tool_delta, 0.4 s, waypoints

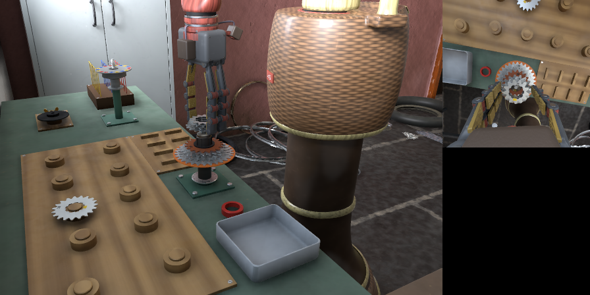R -36 272 750, 0 100 0, -64 0 77, 71. Camera 421, 0 41 91, 100 0 0

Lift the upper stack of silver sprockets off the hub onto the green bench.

R638540503499500500489
